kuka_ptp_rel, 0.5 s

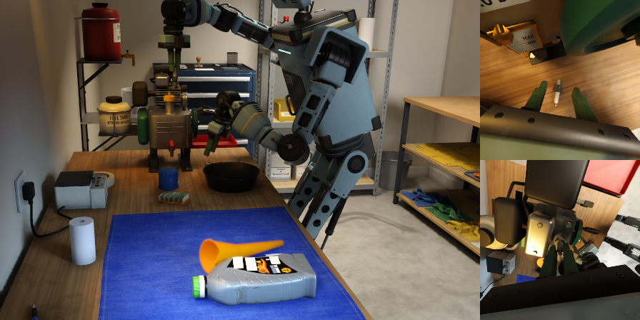R joints 133 -1 -106 52 -61 92 112, 565 7 1143, 0 0 -100, -88 -48 0, 13. L joints 42 15 -38 115 23 -102 17, 442 87 846, 29 -17 -94, -49 -87 0, 49. Torso joints 461. Base. Camera 685 1890 1353, -19 -94 -29, -98 19 2

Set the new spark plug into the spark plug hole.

R: PTP_REL {A1 -0.84, A2 0.23, A3 1.90, A4 -0.01, A5 -1.85, A6 1.04, A7 -16.12}
R: GRIP(0.0)
